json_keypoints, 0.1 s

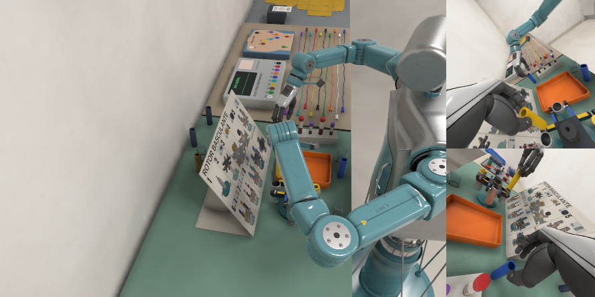R 477 -218 112, 2 3 -100, 54 84 4, 37, tips 15 21 124, 24 73 125, 7 73 126. L 454 90 218, -2 -8 -100, -30 95 -7, 16, tips 15 -30 124, 24 -62 125, 7 -61 125. Base. Camera 376 916 1020, 22 -70 -68, -97 -25 -6
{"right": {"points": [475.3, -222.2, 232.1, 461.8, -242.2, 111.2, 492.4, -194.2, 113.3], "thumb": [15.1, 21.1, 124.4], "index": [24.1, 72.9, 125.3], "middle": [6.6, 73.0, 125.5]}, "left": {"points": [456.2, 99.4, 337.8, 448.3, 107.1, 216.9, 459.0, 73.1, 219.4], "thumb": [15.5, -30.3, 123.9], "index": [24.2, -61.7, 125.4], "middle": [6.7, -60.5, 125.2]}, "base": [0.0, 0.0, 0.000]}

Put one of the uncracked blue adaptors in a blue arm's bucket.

{"right": {"points": [475.6, -222.3, 232.4, 462.0, -242.5, 111.5, 492.7, -194.3, 113.5], "thumb": [15.3, 20.9, 124.4], "index": [24.0, 72.3, 125.3], "middle": [6.5, 72.6, 125.5]}, "left": {"points": [463.4, 122.1, 336.1, 457.1, 122.7, 215.8, 463.3, 102.9, 217.2], "thumb": [16.4, -42.8, 120.2], "index": [22.9, -55.8, 123.5], "middle": [6.2, -54.3, 122.5]}, "base": [0.1, 0.0, 0.000]}
